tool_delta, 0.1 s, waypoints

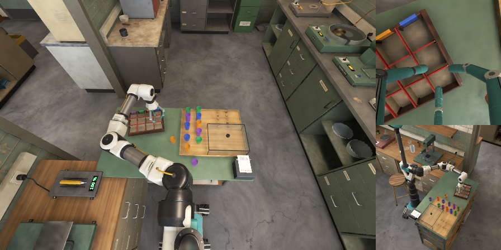R -236 959 657, 4 100 2, 65 -1 -76, 46, tips 0 -30 200, 25 14 200, -25 15 199. Base. Head -88 58. Camera 1050, 0 85 52, 100 0 0

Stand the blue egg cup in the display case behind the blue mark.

R552666497497500500511t500495500i505503500m495503500 B500500500 E503500
